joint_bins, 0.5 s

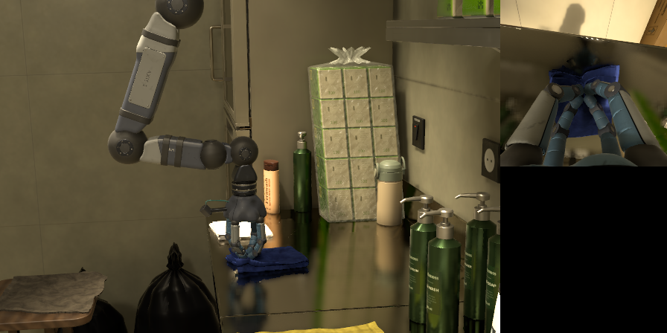R joints 76 -29 121 -10 -92 -48, 42 -126 827, -1 0 -100, 95 -32 0, 3, tips 0 -9 145, 11 0 144, 1 10 145, -12 1 145. Torso joints 489. Base. Camera -1540 -535 1369, 95 24 -20, 24 -97 -3

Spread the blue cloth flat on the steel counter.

114 139 142 145 103 125 0 128 128 128 128 128 128 128 128 128 128 128 128 128 128 128 128
